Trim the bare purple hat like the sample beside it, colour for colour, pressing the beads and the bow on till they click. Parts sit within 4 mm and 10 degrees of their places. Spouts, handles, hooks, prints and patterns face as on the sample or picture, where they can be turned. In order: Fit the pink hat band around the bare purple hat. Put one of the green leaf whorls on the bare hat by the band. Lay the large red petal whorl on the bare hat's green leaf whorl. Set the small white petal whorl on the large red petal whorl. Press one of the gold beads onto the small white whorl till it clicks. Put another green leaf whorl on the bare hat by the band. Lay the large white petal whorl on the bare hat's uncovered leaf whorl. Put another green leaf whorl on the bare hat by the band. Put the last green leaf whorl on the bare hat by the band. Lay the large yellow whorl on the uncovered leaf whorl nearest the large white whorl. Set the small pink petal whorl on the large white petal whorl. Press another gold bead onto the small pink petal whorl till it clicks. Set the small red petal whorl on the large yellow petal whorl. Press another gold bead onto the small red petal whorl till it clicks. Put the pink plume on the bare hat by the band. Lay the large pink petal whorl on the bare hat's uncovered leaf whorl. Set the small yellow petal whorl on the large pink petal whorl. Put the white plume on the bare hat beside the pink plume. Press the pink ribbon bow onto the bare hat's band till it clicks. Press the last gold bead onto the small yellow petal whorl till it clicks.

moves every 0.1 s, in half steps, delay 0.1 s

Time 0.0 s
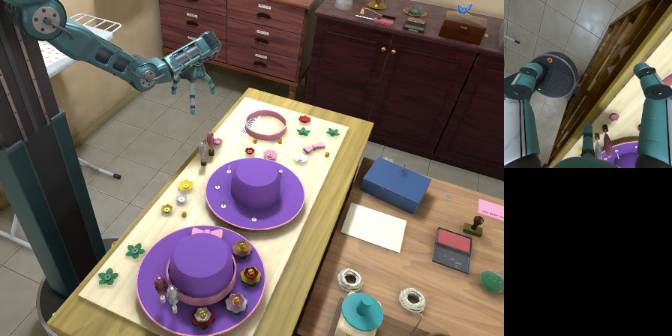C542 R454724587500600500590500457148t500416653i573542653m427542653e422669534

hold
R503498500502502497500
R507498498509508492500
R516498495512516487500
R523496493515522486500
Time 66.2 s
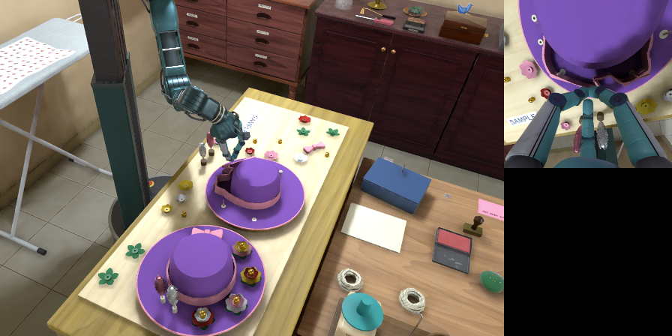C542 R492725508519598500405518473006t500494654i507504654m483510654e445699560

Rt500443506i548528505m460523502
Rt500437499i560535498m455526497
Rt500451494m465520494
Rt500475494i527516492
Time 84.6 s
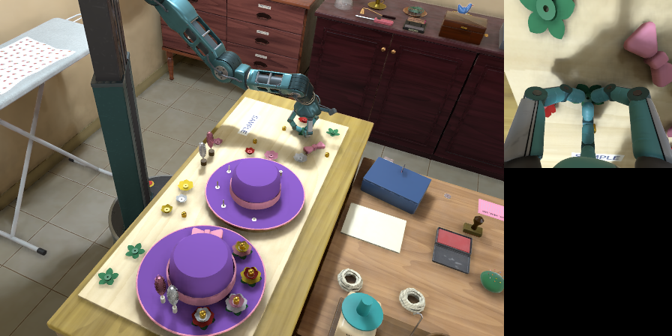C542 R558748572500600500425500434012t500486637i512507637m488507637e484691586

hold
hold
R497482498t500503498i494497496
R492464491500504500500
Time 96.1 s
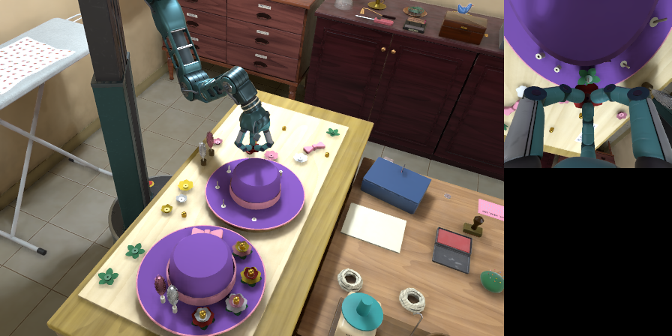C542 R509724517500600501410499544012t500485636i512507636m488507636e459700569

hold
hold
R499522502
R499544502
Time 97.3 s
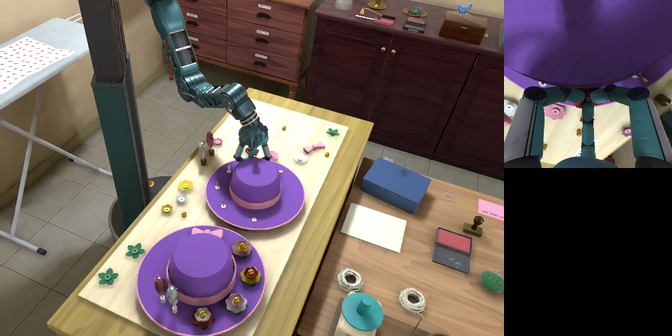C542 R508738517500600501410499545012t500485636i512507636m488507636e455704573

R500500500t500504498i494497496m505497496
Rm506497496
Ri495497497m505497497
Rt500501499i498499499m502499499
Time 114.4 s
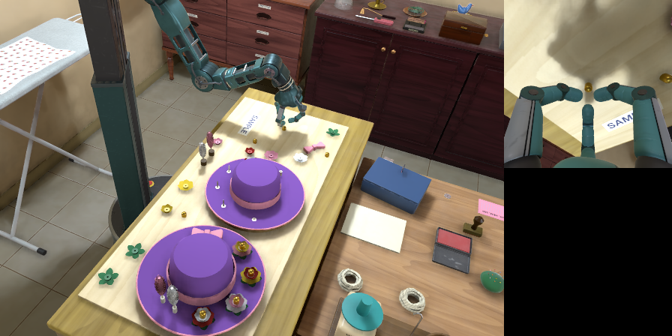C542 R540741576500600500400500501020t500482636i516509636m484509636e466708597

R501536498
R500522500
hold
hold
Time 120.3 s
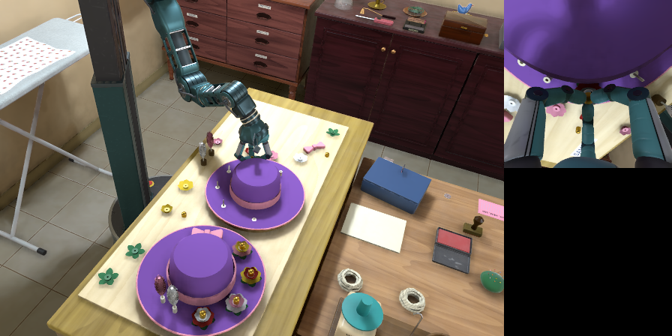C542 R509735516500600500409500542010t500488635i512507636m488507636e456703572

hold
hold
hold
R502506501
R502512501
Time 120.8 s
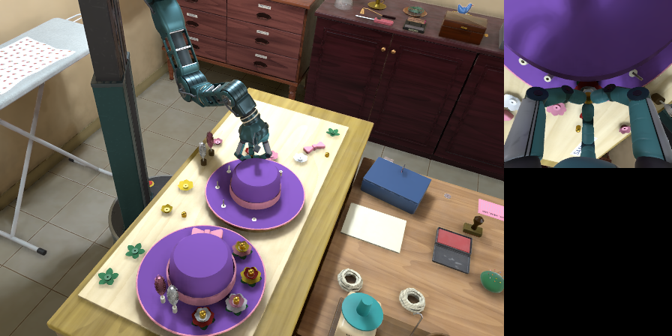C542 R509735516500600500409500542010t500488635i512507636m488507636e456703572

R500516503
R500518503
R500524503
R500530503
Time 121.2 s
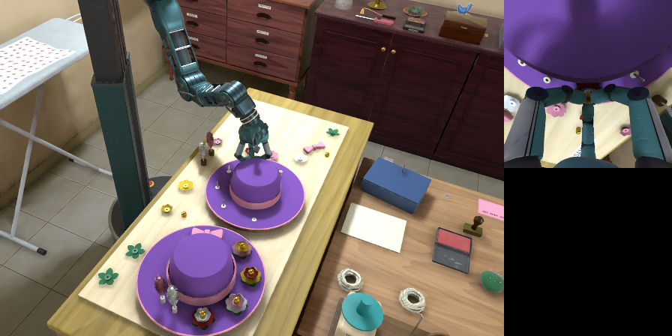C542 R509736516501600499409501542010t500488635i512507635m488507635e456703573

hold
hold
hold
R500520503
R500510503
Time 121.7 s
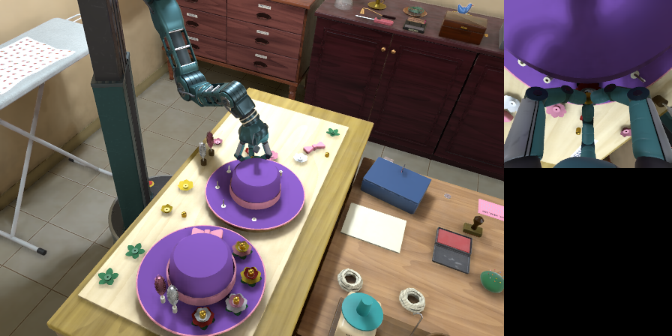C542 R509736516501600499409502542010t500488634i512507635m488507635e456703573

R500502503
R500494503
R500492503
hold
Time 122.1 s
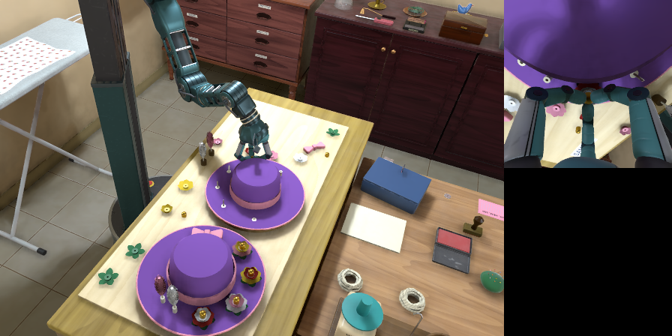C542 R509735516500600500409500542010t500488635i512507636m488507636e456703572

hold
hold
R500506500
R500512500
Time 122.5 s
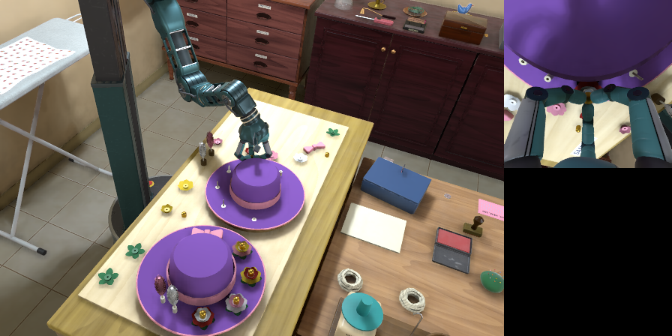C542 R509735516500600500409500542010t500488635i512507636m488507636e456703572

R502514501
R500518503
R500524503
R500530503
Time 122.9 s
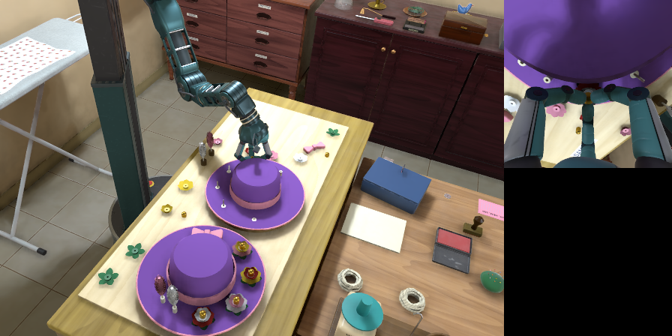C542 R509736516501600499409501542010t500488635i512507635m488507635e456703573

R500536503
R500540503
hold
R502538501
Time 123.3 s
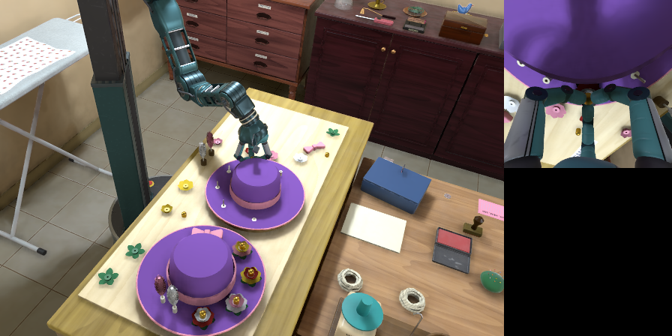C542 R509736516502600498409502542010t500488634i512507634m488507634e456704573

hold
hold
R500530503
R500522503
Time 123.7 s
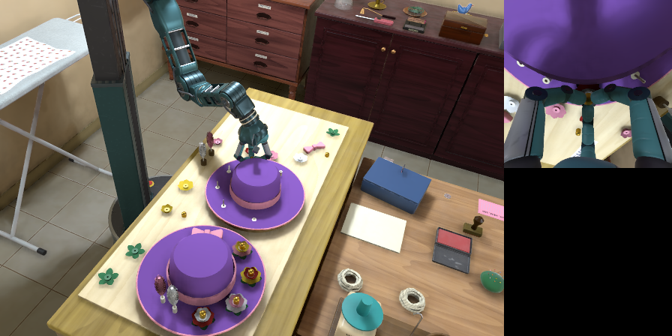C542 R509736516502600498409502542010t500488634i512507634m488507634e456704573

R502514501
R502506501
R500500503
R500494503
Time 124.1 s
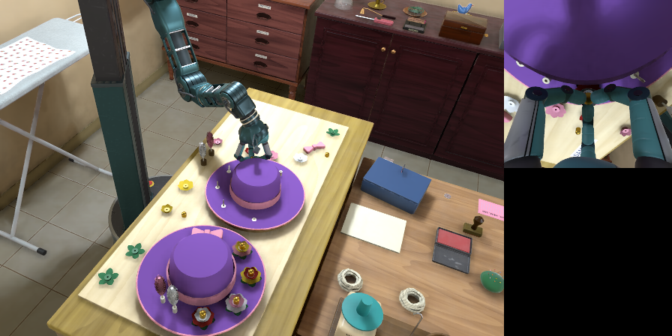C542 R509736516500600500409500542010t500488634i512507635m488507635e456703573

R500494503
R500494503
hold
hold
Rt500509494i487493490m513493490
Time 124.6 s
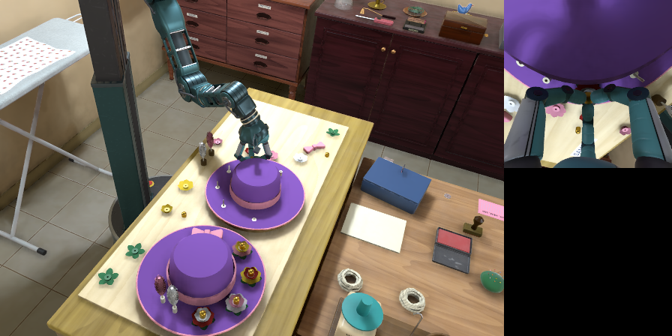C542 R509736516500600500409500542010t500488635i512507636m488507636e456703572

Rt500500499i499500500m501500500
Rt500499500i501500500m499500500
Rt500498500i502501500m498501500
Rt500497500m498501500
R500500500t500497500i502501500m497502500
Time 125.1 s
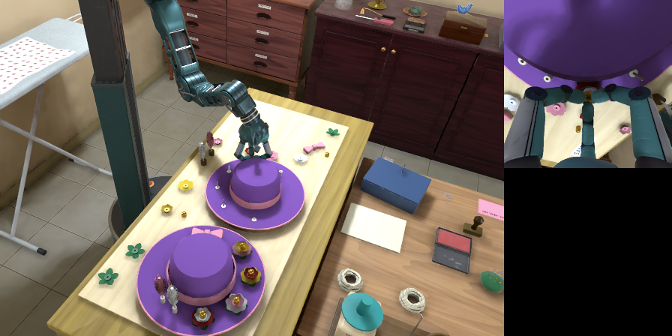C542 R509735517500600500409500542012t500486635i513508636m487507636e456703572

Rt500497500i502501500
hold
Rt500498501
Ri501501500
R500488500
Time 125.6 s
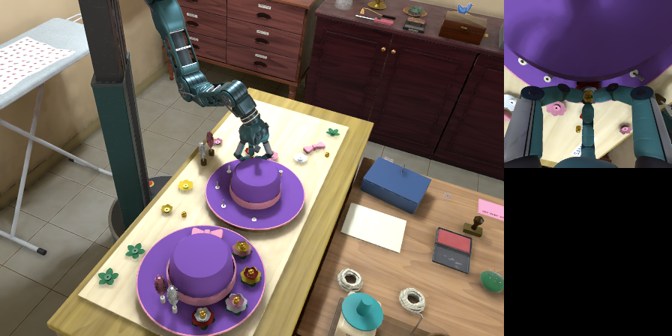C542 R509735517500600500409500542018t500483635i515509636m485509636e456703572

R502468501
R518454513500494500500
R545452534500486500500
R569460552500482500500
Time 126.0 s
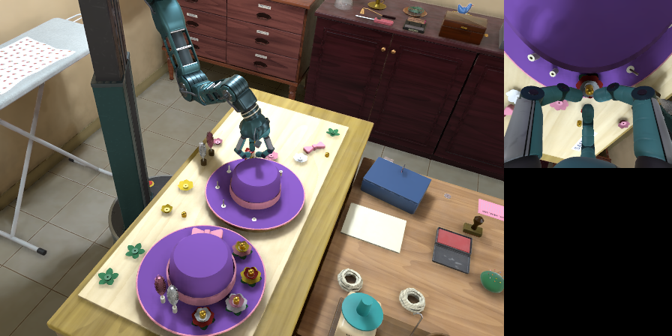C542 R510729518500600500408500540019t500482636i516509636m485509636e458702571

R581472562502478501500
R586482565502478501500
R587484564500478500500
R584482564501478498500
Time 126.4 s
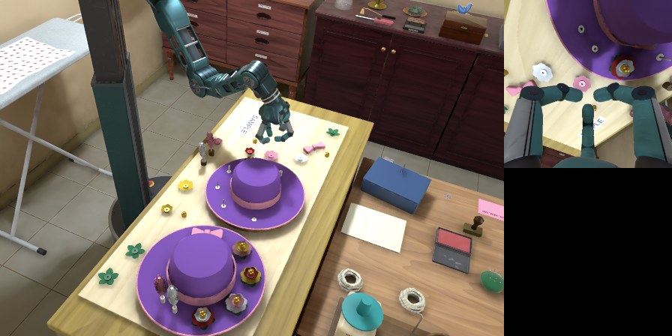C542 R527723530499600500403499526019t500482636i516509636m485509636e468697573

R584482564501478498500
R586482565500478500500
R586482565500480500500
R586482565500482497500
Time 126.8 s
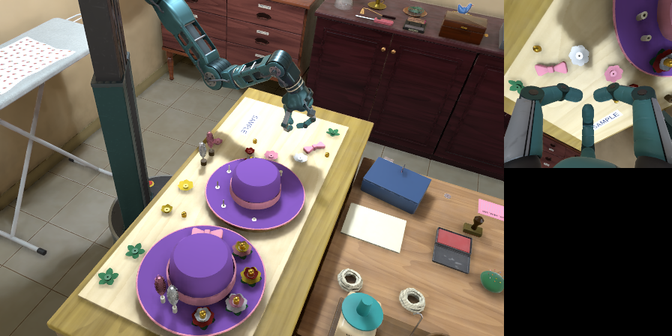C542 R545719543499600500400499510019t500482636i516509636m485509636e479691577

R584482564500482497500
R584482564501482498500
R586482565501482498500
R584482564501484498500
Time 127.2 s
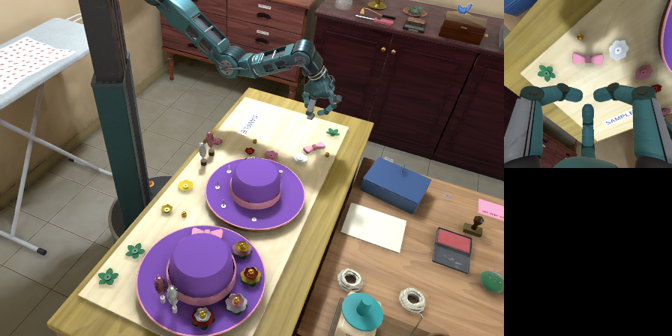C542 R564715557499600500400499496019t500482636i516509636m485509636e491681582

R584482564498484499500
R575484554498486499500
R556488542501490498500
R533492525
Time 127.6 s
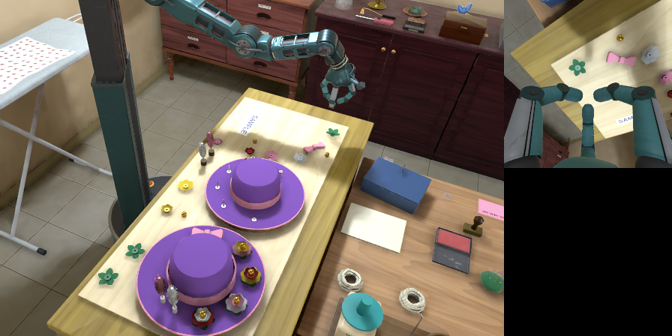C542 R582712570499600500401499484019t500482636i516509636m485509636e503664587

hold
hold
hold
hold
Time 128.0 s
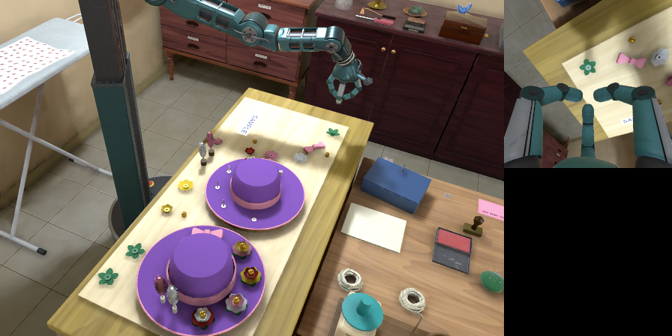C542 R586710573500600501402500482019t500482636i516509636m485509636e506656588

hold
R500502500
R500508500e500508500
R500520500e500522500
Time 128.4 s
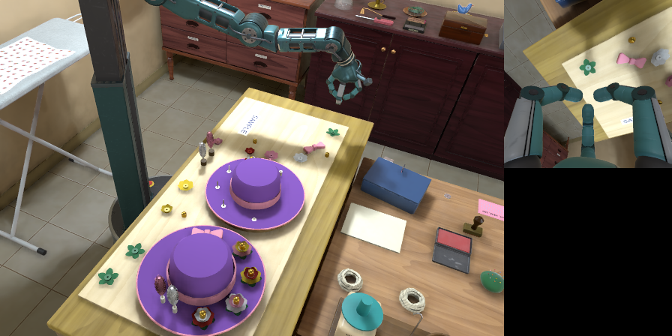C542 R586711573500600501402500482019t500482636i516509636m485509636e506656588

R500536500e500538500
R500548500e500546500
R500556500e500548500
R500552500e500544500
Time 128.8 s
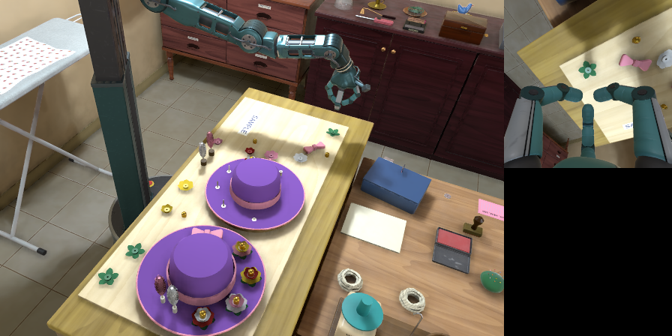C542 R586718573500600501402500482019t500482636i516509636m485509636e506663588

R500544500e500542500
R500542500e500544500
R500544500e500546500
R500546500e500546500
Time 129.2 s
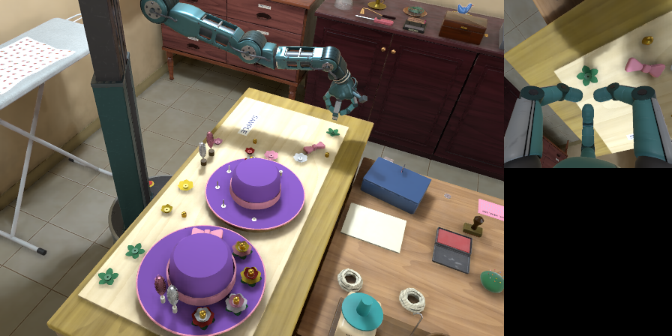C542 R586729573500600501402500482019t500482636i516509636m485509636e506673588

R500544500e500546500
R500536500e500544500
R500520500e500532500
Re499512502
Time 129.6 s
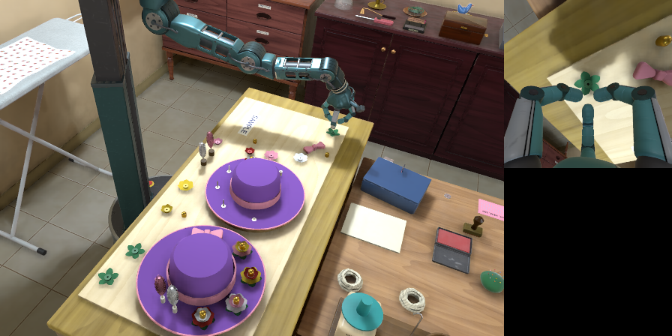C542 R586738573500600501402500482019t500482636i516509636m485509636e506683588

hold
hold
hold
hold
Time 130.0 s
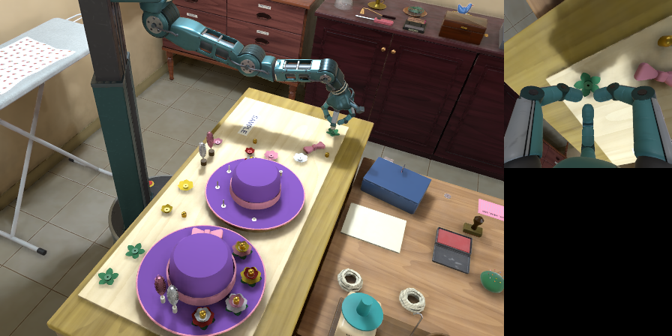C542 R586738573500600501402500482019t500482636i516509636m485509636e506684588

R500512500498492496500
R500522500499486492500
R500530497500486493500
R501532496499488494500
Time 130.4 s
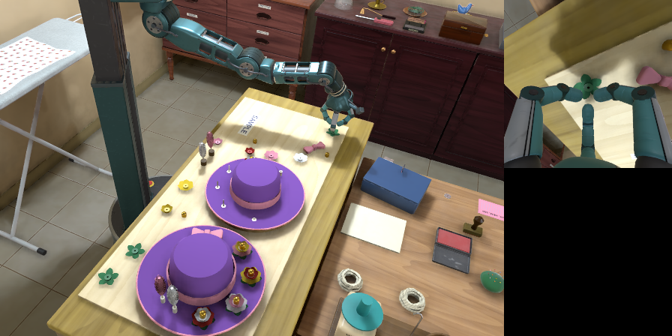C542 R586741573503600500403503477019t500482636i516509636m485509636e504688588

R500532497501492496500
R499530502
R500516500
hold
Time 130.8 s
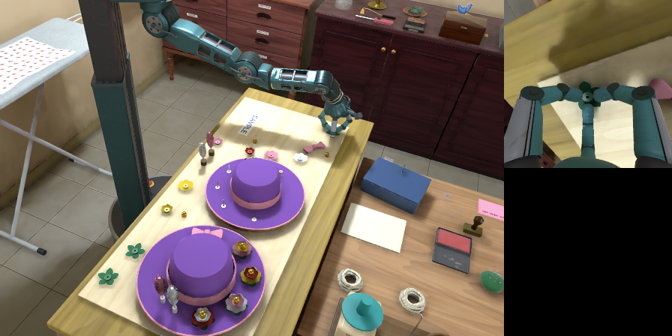C542 R586748573506600501404506471019t500482636i516509636m485509636e503691587

R500500500m499500501
hold
hold
Rt500505500i496498500m504498500
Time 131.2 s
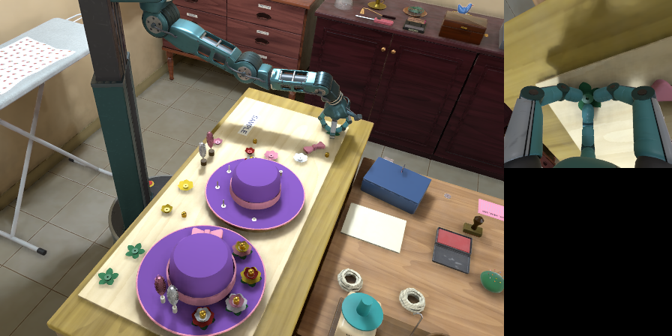C542 R586748573506600501404506471019t500482636i516509636m485509636e503691587

hold
hold
Rt500498500i496498500m504498500
Rt500500499i499499499m501499499
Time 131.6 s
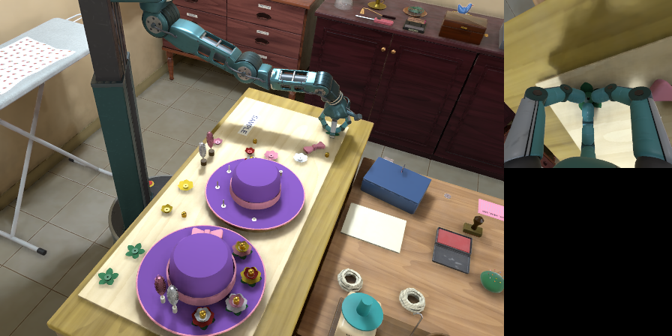C542 R586748573506600501404506471012t500486636i513507636m487507636e503691587

Rt500502498i496498497m504498497
Rt500504499
Rt500504498i496497497m504497497
Ri495497497m505497497
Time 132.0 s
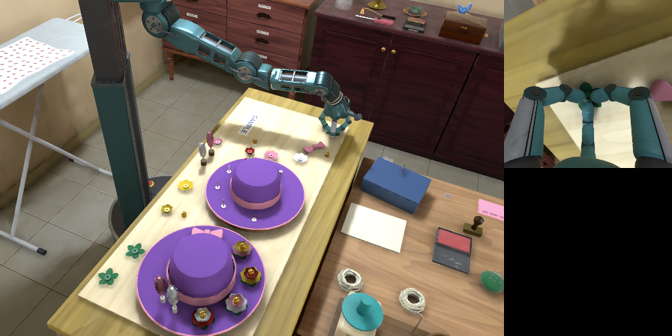C542 R586748573506600501404506471012t500485636i513507636m488507636e503691587

Rt500505497i494497496m506497496
Ri493496496m507496496
R500498500
R500490500e500490503
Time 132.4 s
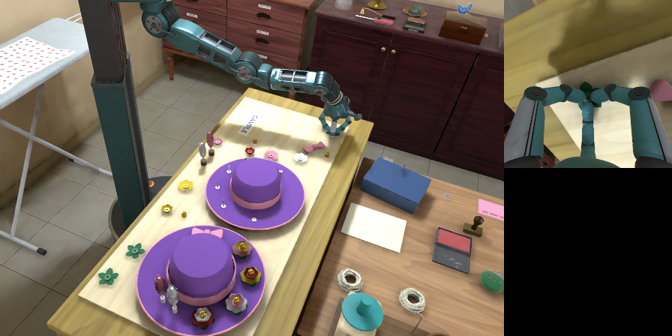C542 R586748573506600501404506471012t500485636i513507636m488507636e503691587

R502478501e502474501
R500464500e502464501
R499454502e499462502
R500448500e499458502
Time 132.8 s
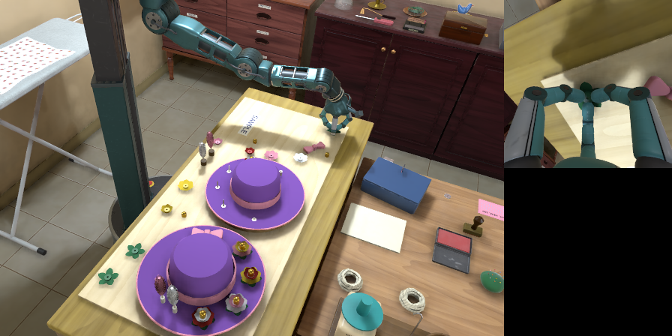C542 R586743573506600501404506471012t500485636i512507637m488507637e503686587

R500454500e500458500
R500458500e500460500
R500460500e500460500
R500460500e500460500
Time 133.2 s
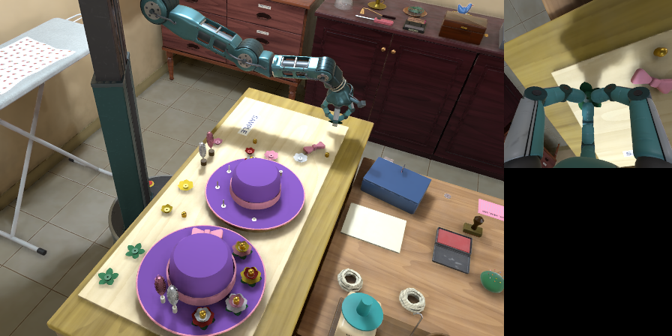C542 R586733573506600501404506471012t500485636i512507637m488507637e503677587

R500460500e500460500
R500462500e499462502
R500464500e499462502
R500462500e499462502
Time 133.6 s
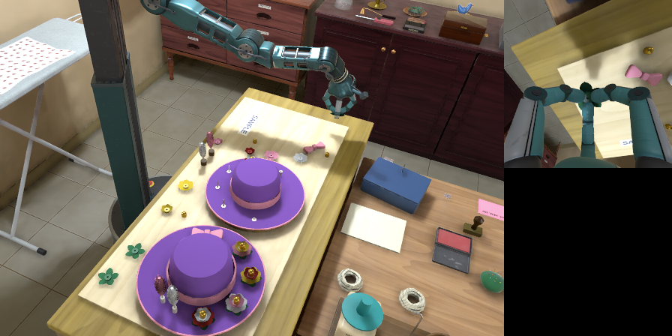C542 R586725573506600501404506471012t500485636i512507637m488507637e503669587

R500460500e499462502
R500462500e499462502
R500464500e499462502
R499464502t500506496e499462502
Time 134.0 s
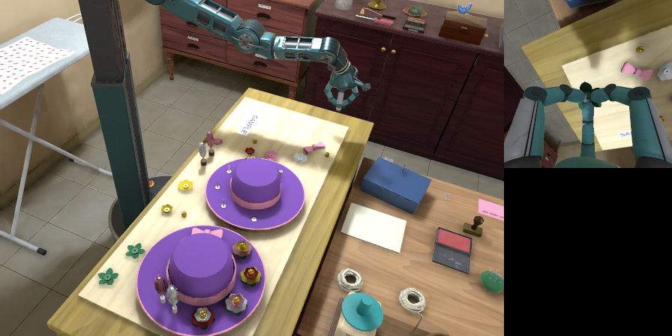C542 R586716573506600501404506471012t500485636i512507637m488507637e503661587

R499460502e499460502
R500460500e500456500
R500470500e502458501
R500482500e500472500
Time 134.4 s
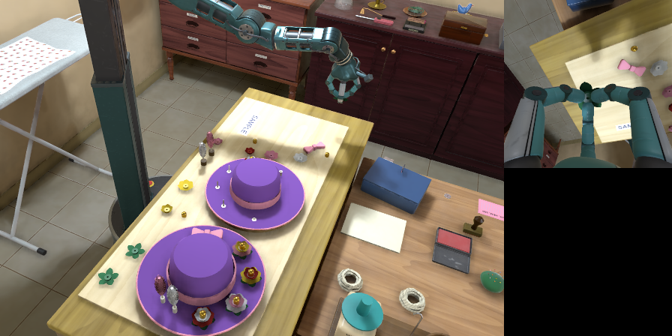C542 R586708573506600501404506471012t500486636i512507637m488507637e503652587

hold
hold
hold
hold
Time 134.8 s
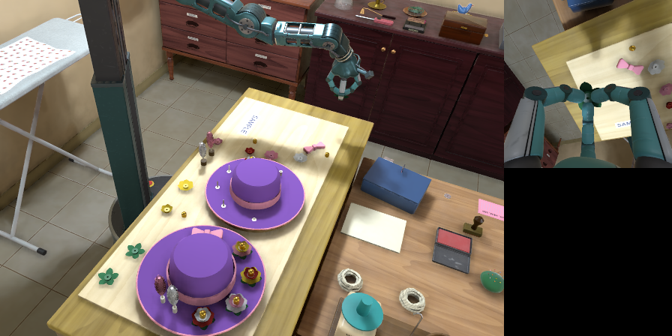C542 R586706573506600501404506471012t500486636i512507637m488507637e503648587

hold
R482502487499500502500
R461506473499500504500
R435510456500500507500
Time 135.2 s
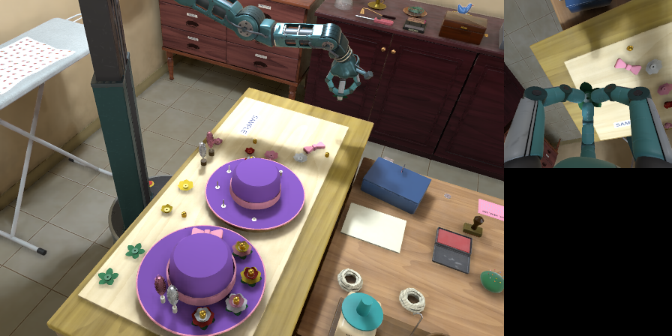C542 R584706571505600500404505471012t500486636i512507637m488507637e502650587

R419512444498500509500
R412514438
R408514436
R407514437500502503500
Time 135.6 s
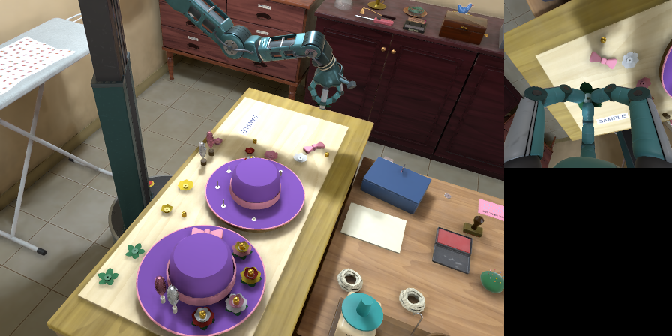C542 R567709559501600499404501471012t500486636i512507637m488507637e492665582

R409514438
R410514437500504503500
R410514437500504500500
R410514437500506500500
